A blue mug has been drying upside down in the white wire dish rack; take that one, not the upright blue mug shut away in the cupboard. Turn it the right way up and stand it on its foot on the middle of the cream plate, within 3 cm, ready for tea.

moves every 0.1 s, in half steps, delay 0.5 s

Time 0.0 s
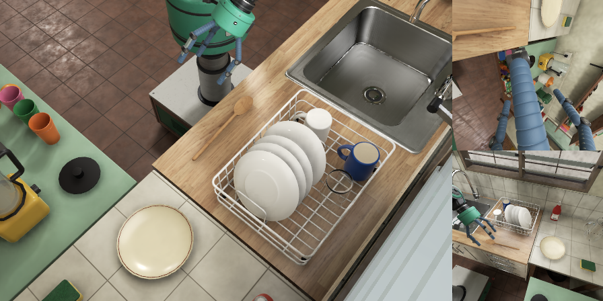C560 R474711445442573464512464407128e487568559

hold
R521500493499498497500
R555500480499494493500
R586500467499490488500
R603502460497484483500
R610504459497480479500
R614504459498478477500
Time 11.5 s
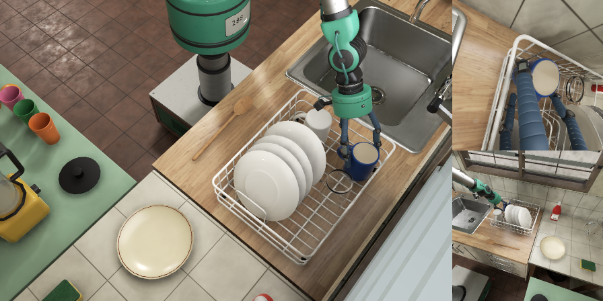C560 R586751398521584450532446422089e523597511

R499384497
R496382498499502497500
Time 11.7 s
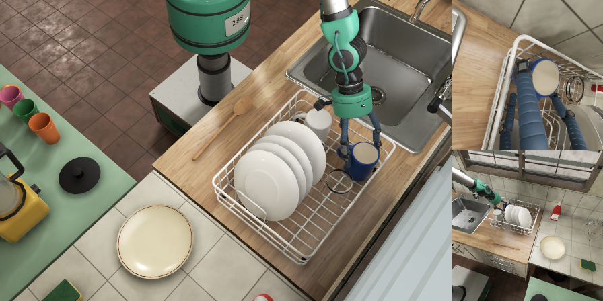C560 R586751398521584450532446422088e523597511

R489382495502510492500
R481388493504518484500
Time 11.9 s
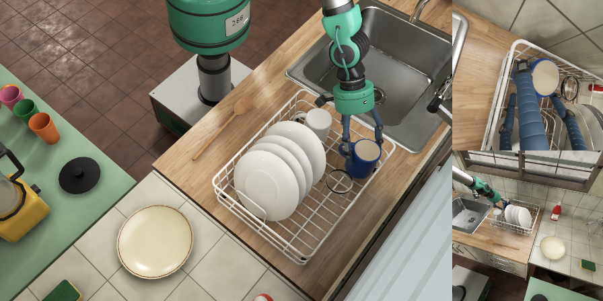C560 R586742398521584450532446422088e522592513

R473402487504524478500
R463414484505528476500
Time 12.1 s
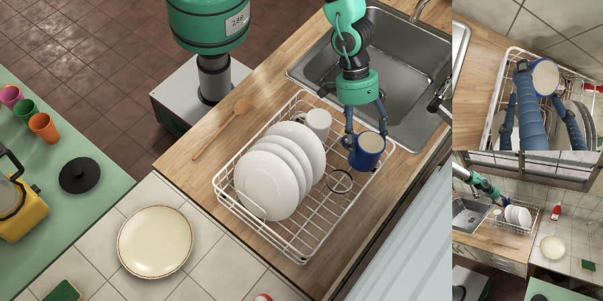C560 R586734398521584450532446422088e520589515

R454426480506530474500
R449436477506530474500
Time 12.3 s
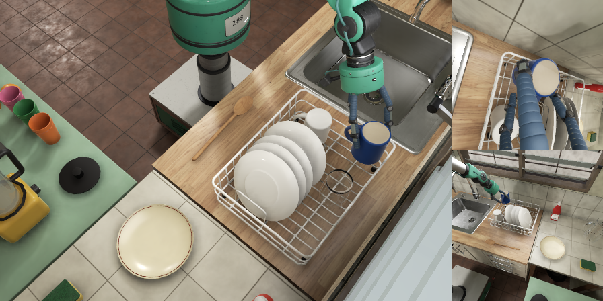C560 R585722398521584450531446422088e517584520

R439450474506528474500
R433456473506528474500
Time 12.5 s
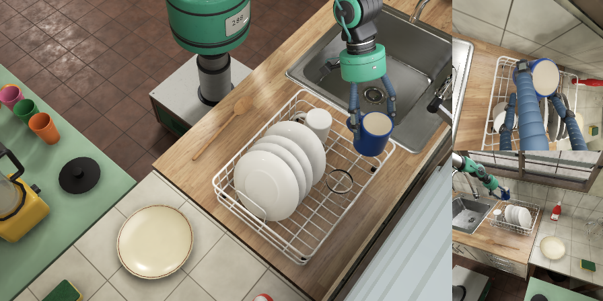C560 R583712397523584450521446419088e513579524

R427468472508528475500
R424476469508528475500
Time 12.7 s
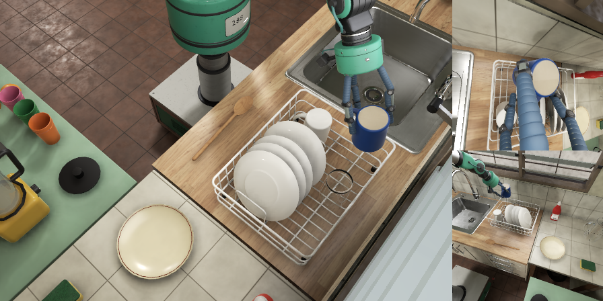C560 R578702395526582449504447416088e507575529

R422486468508528475500
R422492468508528475500
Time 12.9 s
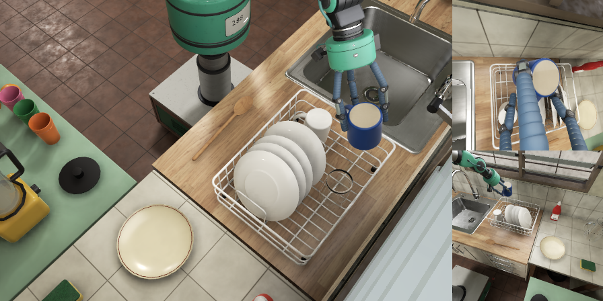C560 R574697393528581449494448415088e505574530

R421496470509528473500
R421496470509528473500
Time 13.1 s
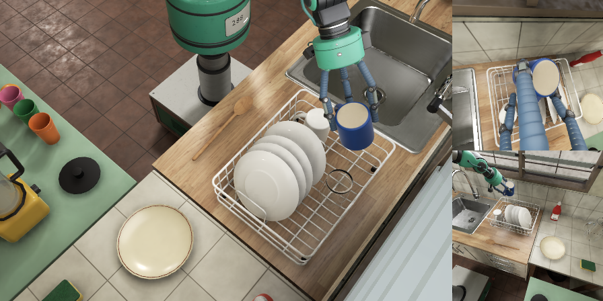C560 R564693389531580448477453415088e499572531

R421498470511528474500
R422500468511526474500
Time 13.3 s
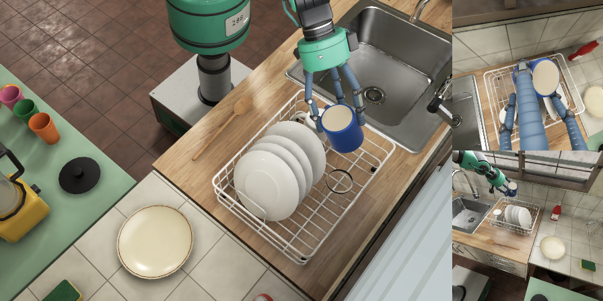C560 R559691387532579448468457416088e498572531

R420500467511526474500
R419500469511526474500
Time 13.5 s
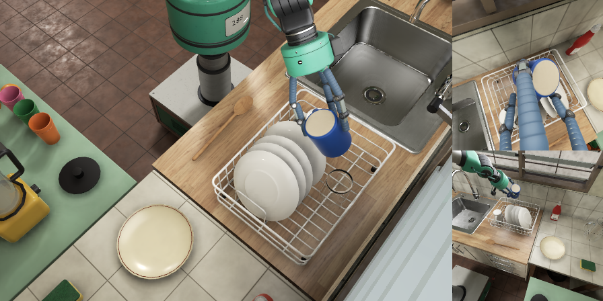C560 R551691383535577447456464418088e494572530

R421498470511526474500
R421498470512526475500
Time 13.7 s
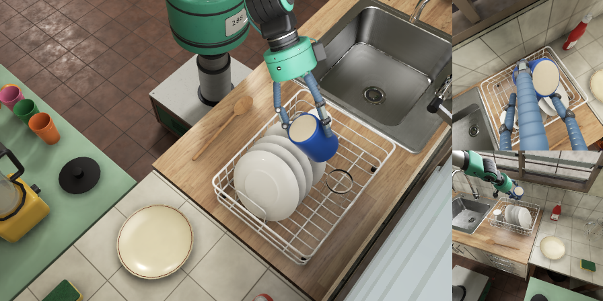C560 R543691380537576446445472422088e491573529

R422500468513526473500
R424498469513526473500
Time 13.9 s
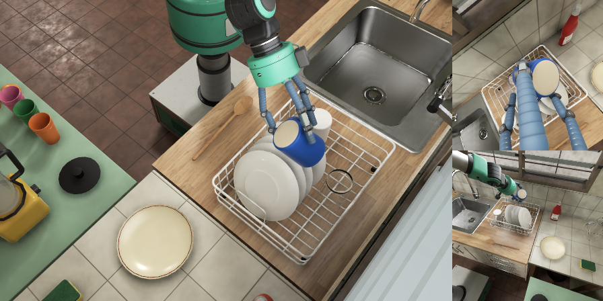C560 R535691377539575446435481426088e488574527

R424500469513526473500
R421498470513524473500
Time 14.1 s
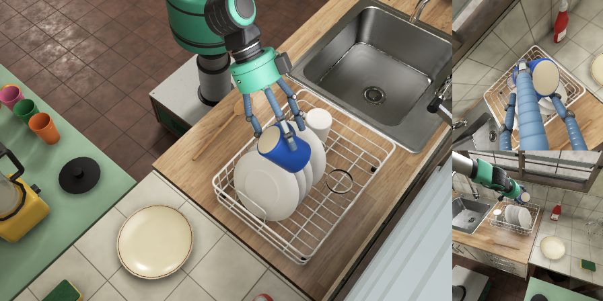C560 R527691374541573446427491432088e485575525

R421500470513524473500
R421500470513524473500
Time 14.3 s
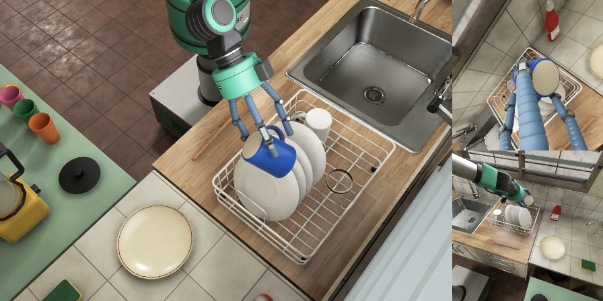C560 R518691370543572445421501439088e482576523

R424498469515524474500
R422500468516524472500
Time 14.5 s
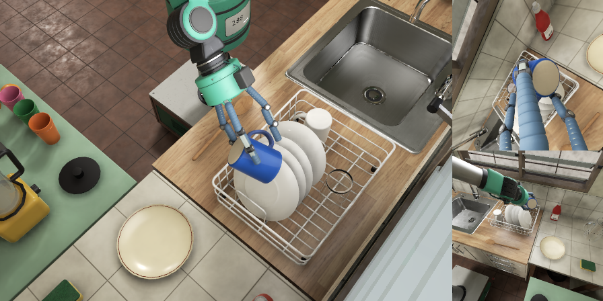C560 R509692366546570445416515449088e477578519

R422502468516522472500
R421504470516522472500
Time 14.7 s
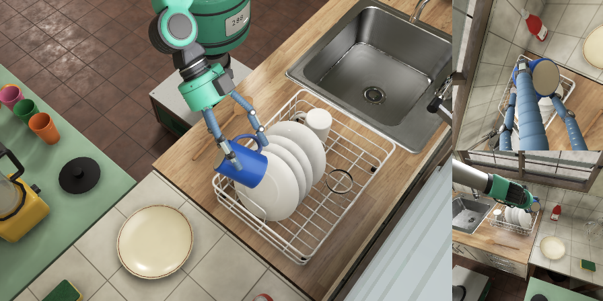C560 R502692364548569445414523455088e475579517

R422508468516522472500
R424516469516522472500
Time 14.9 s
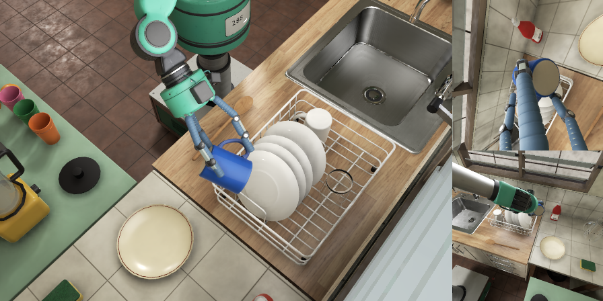C560 R495692361549567444413534464088e471581514

R427524471516522472500
R428530473518522473500
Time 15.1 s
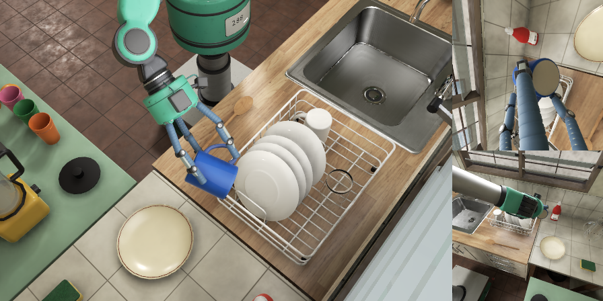C560 R486692357551565444415545473088e467583511

R433538473518522473500
R436546475518520473500
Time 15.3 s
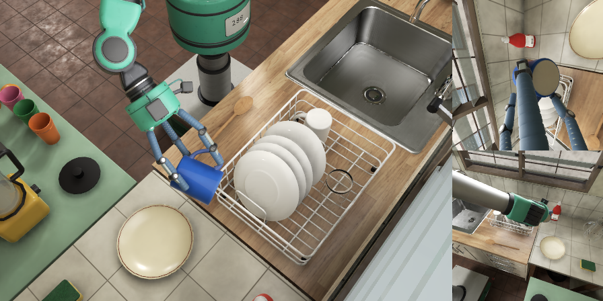C560 R478693354554564445418555483088e463586507

R442554478518520473500
R448560479519520471500
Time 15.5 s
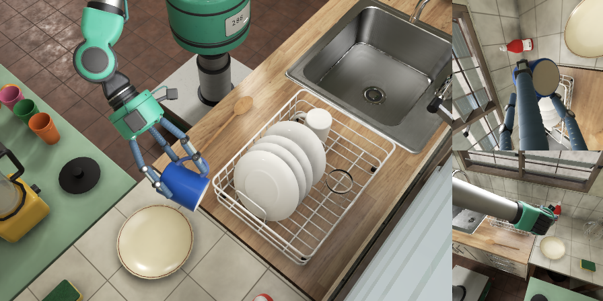C560 R471695351556561444423563493088e458589503

R455564482520520474500
R462570486521520472500
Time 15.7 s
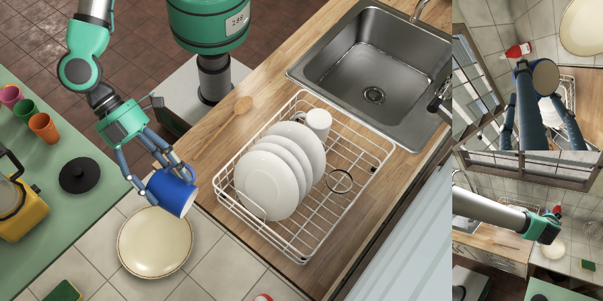C560 R463698348558560444429571503088e454593499

R470576489521520472500
R473582491520518474500
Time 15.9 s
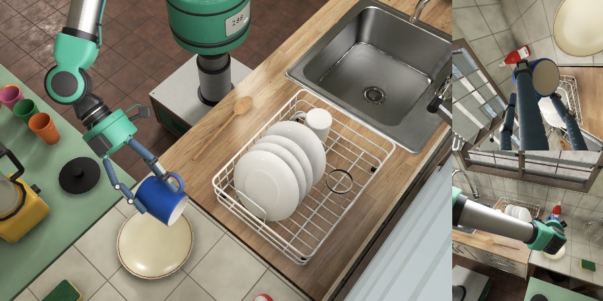C560 R457704346560558444437577513088e449598494

R479592492516514477500
R483600494513512482500
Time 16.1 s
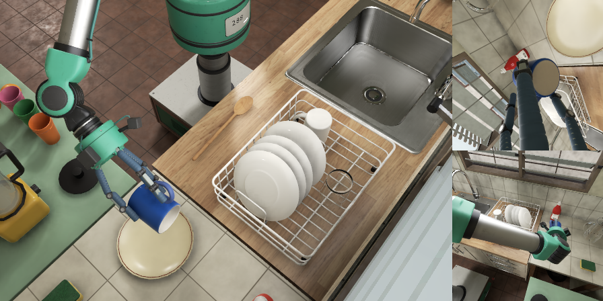C560 R452710343561556444447582522088e445604490

R487594496
R490572497
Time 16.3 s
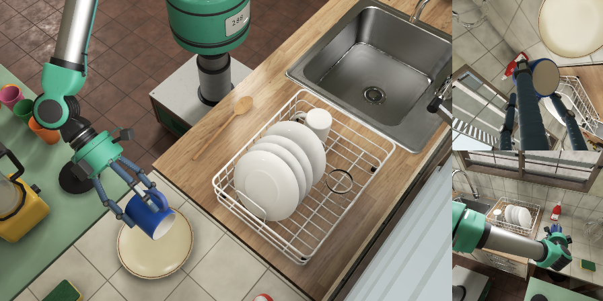C560 R448720342563553444459585535088e439612484

R496538500
R497512501
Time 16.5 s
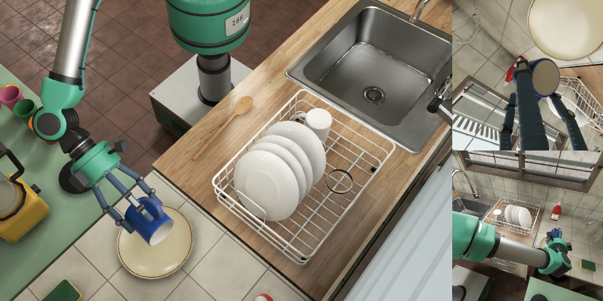C560 R445729341565552444468585542088e436619480

hold
hold
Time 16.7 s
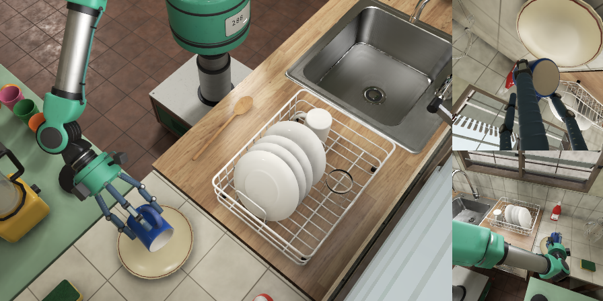C560 R444737340566551444473585545088e435623478

hold
hold
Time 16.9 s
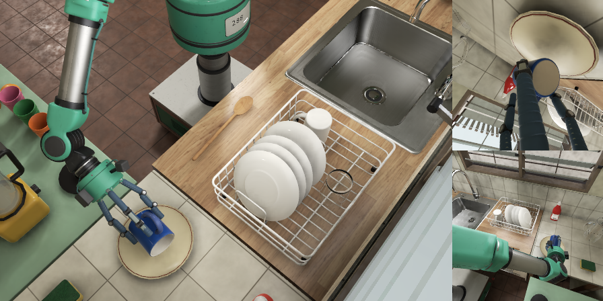C560 R443744340565551444473585545088e433628476

hold
hold
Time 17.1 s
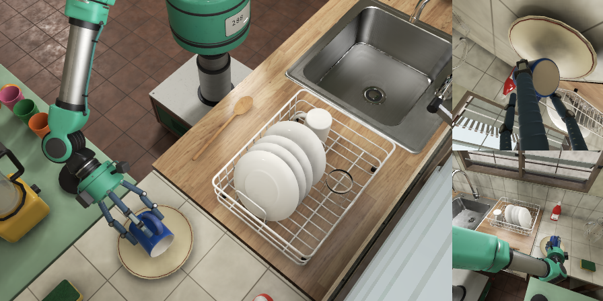C560 R443745340565551444473585545088e433629475

hold
hold
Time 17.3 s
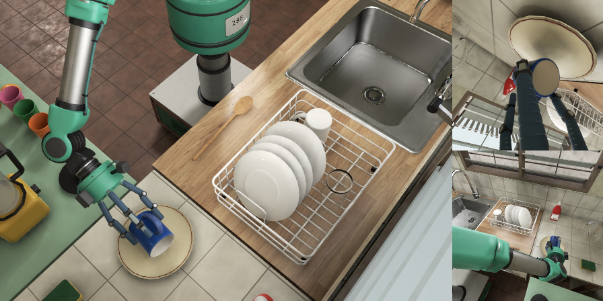C560 R443745340565551444473585545088e433629475

hold
hold
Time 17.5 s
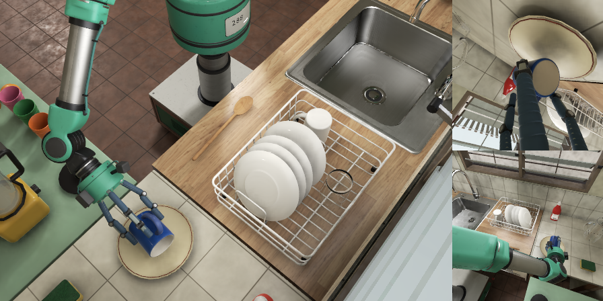C560 R443745340565551444473585545088e433629475

hold
hold
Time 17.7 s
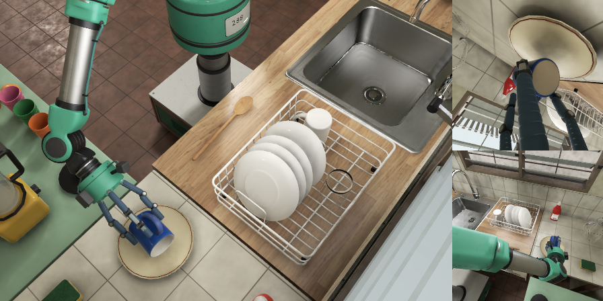C560 R443745340565551444473585545088e433629475

hold
hold
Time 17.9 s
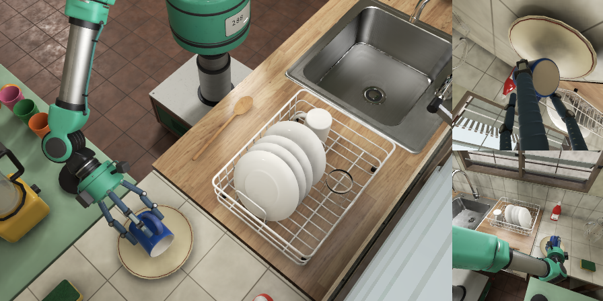C560 R443745340565551444473585545088e433629475

hold
hold
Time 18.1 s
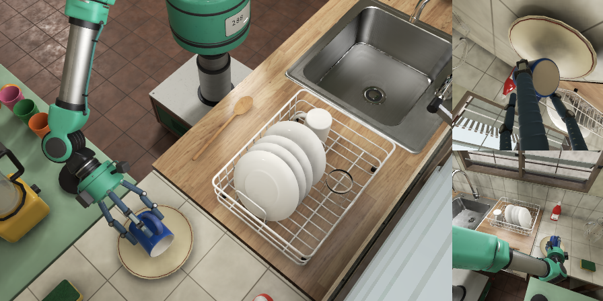C560 R443745340565551444473585545088e433629475

hold
hold
